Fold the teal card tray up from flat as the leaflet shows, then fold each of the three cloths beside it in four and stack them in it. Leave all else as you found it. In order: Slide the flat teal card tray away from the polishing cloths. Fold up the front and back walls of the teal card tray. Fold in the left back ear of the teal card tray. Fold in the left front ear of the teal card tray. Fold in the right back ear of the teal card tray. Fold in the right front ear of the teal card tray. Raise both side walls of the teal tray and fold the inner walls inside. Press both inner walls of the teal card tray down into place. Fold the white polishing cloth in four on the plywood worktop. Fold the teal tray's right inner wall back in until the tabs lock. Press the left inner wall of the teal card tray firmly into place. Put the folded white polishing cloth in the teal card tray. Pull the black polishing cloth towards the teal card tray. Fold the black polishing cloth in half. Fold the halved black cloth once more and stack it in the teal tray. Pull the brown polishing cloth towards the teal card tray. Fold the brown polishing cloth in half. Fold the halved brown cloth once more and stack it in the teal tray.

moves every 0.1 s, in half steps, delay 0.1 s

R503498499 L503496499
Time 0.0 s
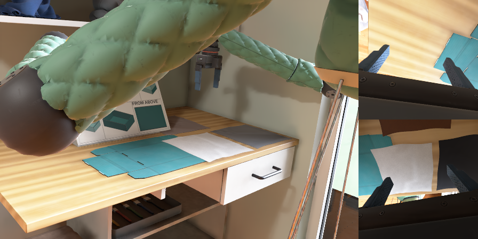C515 R532556594500600500565500576110e652539575 L422574480500600500565500576110e460529359

R504500497500504500500 L507500504502504501500
R506506497500510500500e497496505 L513502509502510501494
R510512494500518500500e506488510 L523506517504518500500
R513518493500524500500e513482514 L532508524507524499496
R515522490500528500500e516482513 L539510528507528499500
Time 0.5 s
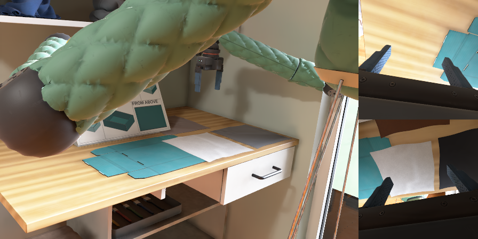C515 R533559593500600500572500569110e653537575 L426575483500600502572498569100e460529359

R516526488500532500500e517484514 L544512533509532500495
R516524491500534500500e516484513 L545512535509534500500
R516526491499534502500e517484511 L545514535509534500496
R516526488499534502500e512494502 L543512534509532500500
R516526488500534500500e507510490 L543514534509532500495
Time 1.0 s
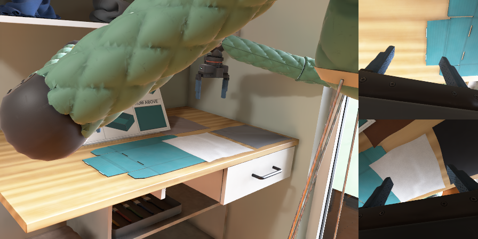C515 R537566591500600500589500545110e661532579 L437579492502600509589494545091e461532362

R516526488500534500500 L544512533509534500500
R516524488500534500500 L545512534509534500496
R516526488500534500500 L545512534511534501500
R515524490502534501500 L545514535511534501495
R516526488500534500500 L544514533509534500500
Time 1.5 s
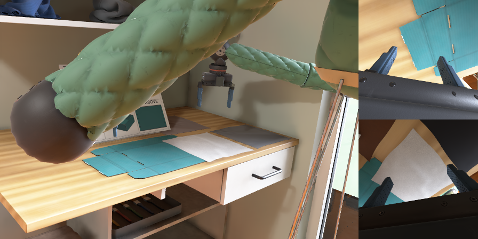C515 R541574588500600500599500515110e665536575 L448584501505598517599492515077e463534366

R516524488500532500500 L544512533507532499496
R516528488500534500500 L545514534510534499500
R516526488502534501500 L545512534510534499495
R515524490500534500500 L542512532509532500500
R516526488500534500500 L544512533509532500496
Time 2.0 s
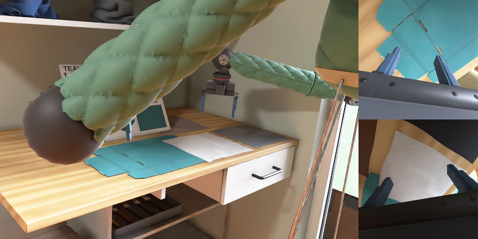C515 R545582586500600500598500481110e669544566 L461588511512597522598492480068e465537373

R516526488500534500500 L545514534509534500500
R514526487500532500500 L545512531509532500495
R515526490501534498500 L545512531509534500500
R516526488501534498500 L544512533509534500496
R514526487502534501500e502520476 L544512533509532500500
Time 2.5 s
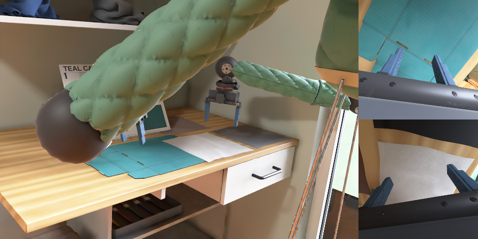C515 R548589583500600500589500454110e671549560 L472592520519595525588495454055e466539379

R514526487502534501500 L545512531510532499497
R515522490500530500500 L542512527509532500500
R513520489500528500500 L537510524509528500500
R509516491500522500500 L530506521507522499500
R507510492500516500500 L520504513504516500500
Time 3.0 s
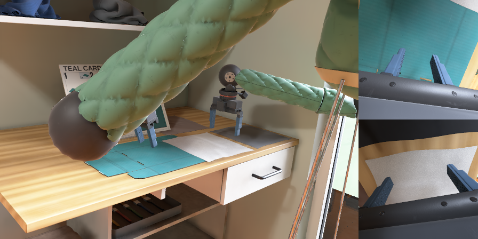C515 R552596581500600500572500431110e674554553 L482596528526593526572499431052e468541386

R505504496500510500500 L512502507502510501500
L506500501502504501497
L501496498500500500497
L499496497500498500497
hold
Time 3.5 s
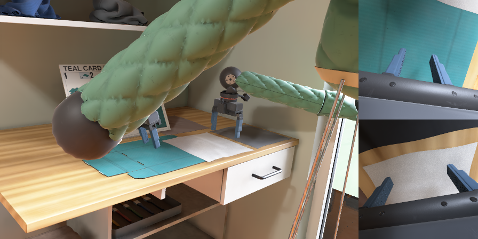C515 R553597580500600500568500426110e675556550 L485596529527593525568500427049e468541389

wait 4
R500496496 L500496496
R501494494 L500494496
hold
hold
hold
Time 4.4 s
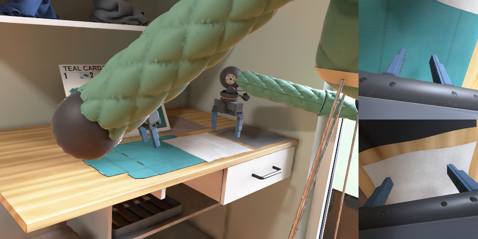C515 R553597580500600500568500427110e675556550 L485596529527593525568500427049e468541389

R499504497 L499504497
R499510497 L499510497
R501514498 L502516496
R501516498 L502516496
R499518497 L501518498
R499518497 L499518497
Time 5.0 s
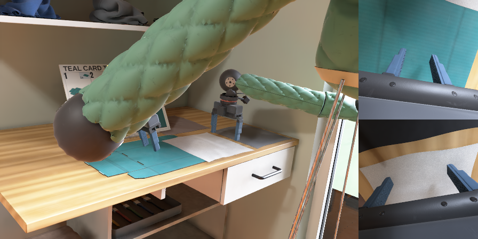C515 R553601580500600500568500427110e675556549 L485599529527593525568500427049e469542389

R501516498 L500516496
R501512498 L502512496
hold
L501500498
hold
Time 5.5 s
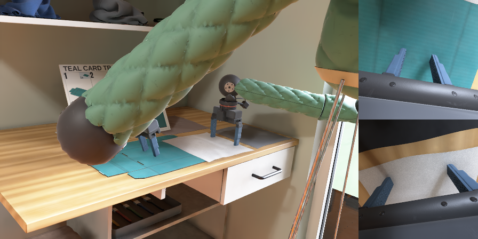C515 R553605580500600500568500427110e675557548 L485603529527593525568500427049e470543389

hold
R499500497 L499500497
R499502497 L499502497
R502502496 L501502498
hold
hold
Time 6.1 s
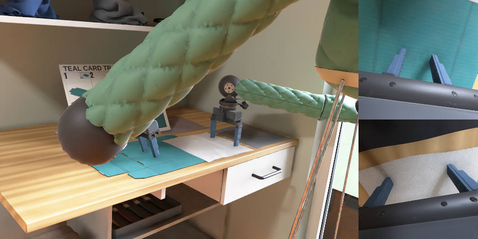C515 R553606580500600500568500427110e675557548 L485604529527593525568500427049e470544389

R499496497
hold
R499500497 L500500496
R501502498 L499502497
L501502498
hold
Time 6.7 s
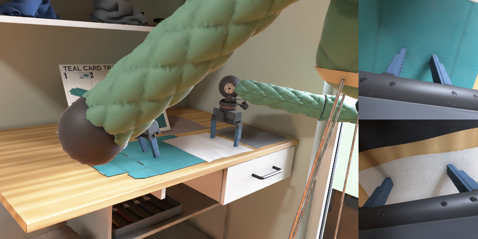C515 R553606580500600500568500427110e675557548 L485604529527593525568500427049e470544389

hold
L493502492
L487502486
L476502478
L471502473
L464502469
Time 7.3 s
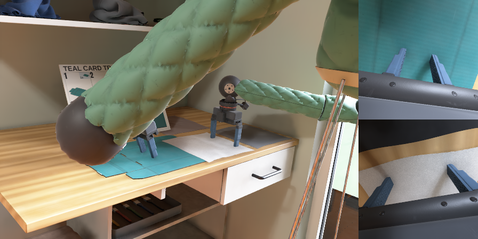C515 R553606580500600500568500427110e675558548 L482604527527593525568500427049e470543387

L463502467
L464504465
L465504463
L465504463
L465504463
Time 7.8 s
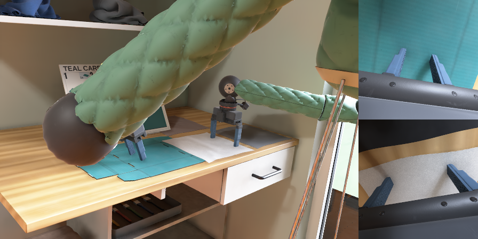C515 R553606580500600500568500427110e675558548 L473604520528593526568500427049e467541380

L468504462
L466504461
L468504462
L467504460
L471504461
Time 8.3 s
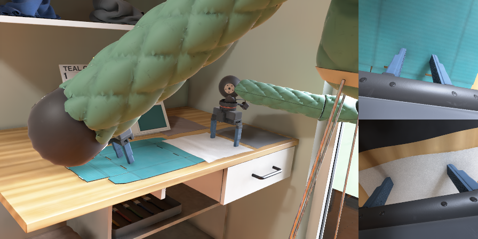C515 R553606580500600500568500427110e675558548 L465604511527593526568500427049e465538372

L470504459
L472504460
L474504459
L476504455
L478504456
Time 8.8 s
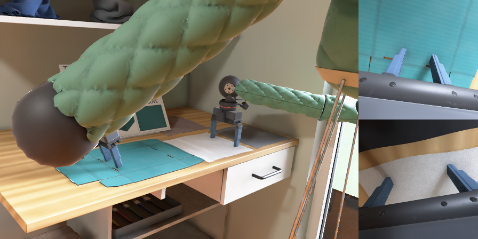C515 R553606580500600500568500427110e675558548 L458604501528593526568500427049e464535364

L479504455
L481504456
L485504453
L487504452
L492504457e496486478
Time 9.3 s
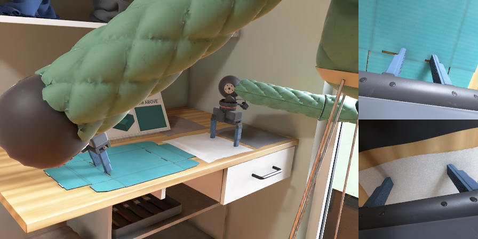C515 R553606580500600500568500427110e675558548 L452604490527593526568501427049e463531354

L493504462498500499500
L496504470
L498504478
L500504487
hold
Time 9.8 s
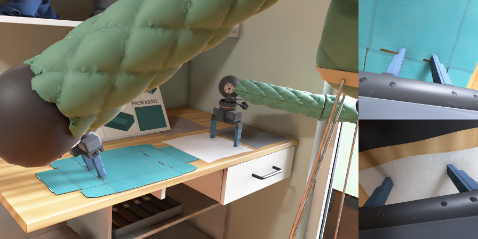C515 R553606580500600500568500427110e675557548 L450604482527593527568501427049e463528346

hold
L504504497
R501498498
R497486496 L504500497
R491470491500500500497 L504498497
R479460475501500503500e477502506 L504492497
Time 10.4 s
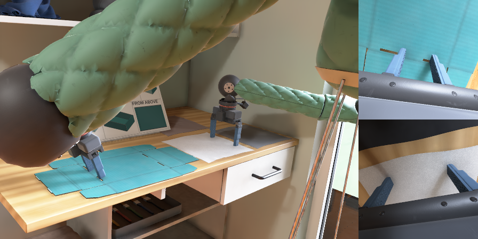C515 R552604580500600500568500427110e674557548 L450604481527593526568501427049e463528346

R469458456500500504500e470508500 L503488499
R462466441497500505500e461516488 L504486502
R456474431496500507500e455524478 L506486506500502500500
R452482424497500505500e451526473 L509490509
R454488425497502505497e451524473 L509496512500502500500
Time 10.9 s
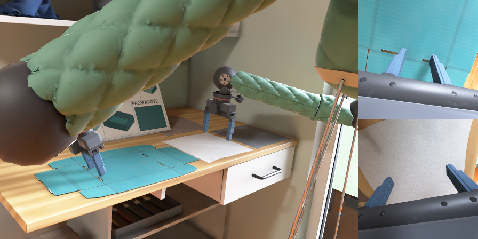C515 R541596564496600498568502426107e666562544 L451602482528593525567500426049e462527347

R453490427497502505500 L511496513
R456490426497500505500 L511496513
R456492426497500505500 L511496513500502500500
R455494423497500505497 L513498514
R455496423497500505500e449520468 L513498514
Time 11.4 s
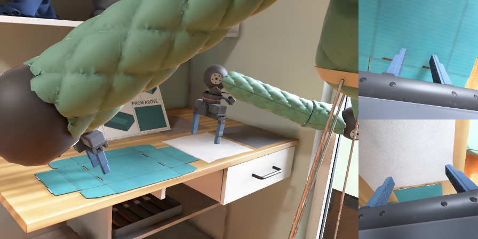C515 R529594546491600496567503426101e658567537 L453602485528593525566500425049e462528349

R456496426497500505500e451518469 L511496513
R454496425497502505500e450518466 L511496513
R454498425497502505497e449518463 L511496513
R454498425497500505500e450516462 L511498513500502500500
R455498428497500505500e450514462 L511498513
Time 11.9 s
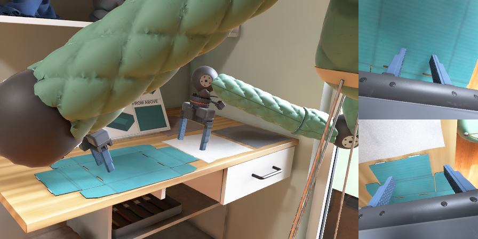C515 R516594526487599494566504425098e646572528 L455602489528593525566500425049e462530352

R453500427497500505500e448512461 L513496514
R451500426497500505497e447512460 L514496512
R452500424497500505500e447510460 L512496511
R455500428e448508461 L509498512500502500500
R452502424497500505500e448508458 L510496515
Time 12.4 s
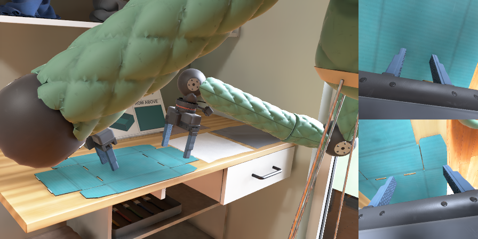C515 R503594506483598492566505425095e635576517 L458602492529593525566500425049e462531355

R453504427497502505497e452506458 L511498513500502500500
R453506427497502505500e453506456 L509502509
R456508431499500506500e457504458 L505506503
R463518442498500508500e470504463 L504510500
R475526457496500507500e483504473 L503510499
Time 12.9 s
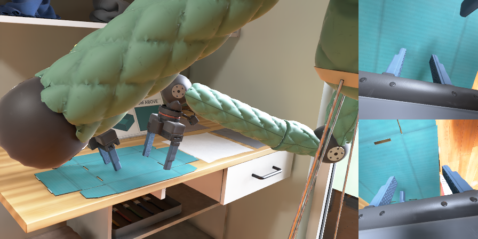C515 R490597487479597490565507425092e623578505 L459604494529593524565500424049e463532358

R489530478e492502485 L502506501
R497526494498500504497e497502494 L502506501
R501516503499500502497
hold
R502498501
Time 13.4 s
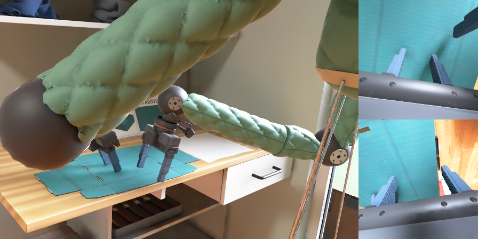C515 R487603483476596488565507424089e623578501 L459604494529593524565500424049e463533358

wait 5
R503496504
hold
R504498502
hold
hold
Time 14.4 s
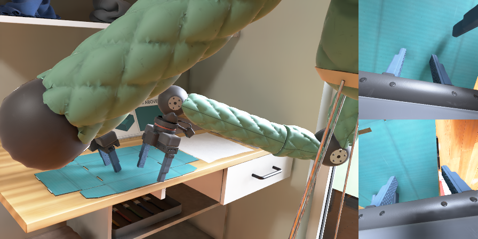C515 R487603484476596488565507424089e623578501 L459604494529592524565500424049e463533358

R502498501
hold
R502500501500502500500
R501502503
R499502502
R499502502
R499500502
R500498504
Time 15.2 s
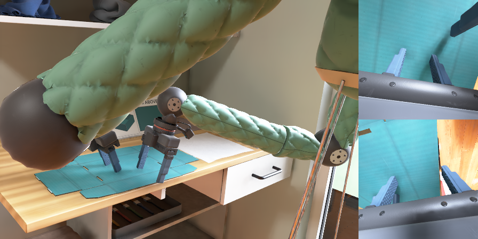C515 R487604484476596489564507424089e623579501 L459604494529592524565500424049e463533358

R500496504
R500498504
R499498502
R499498502
hold
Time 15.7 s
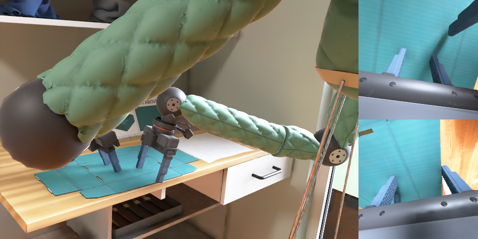C515 R486605485476596489564507424090e622578501 L459604494529592524565500424049e463533358

hold
hold
R502494501501500503500
R502492501
R502490501503500504500
R501486503
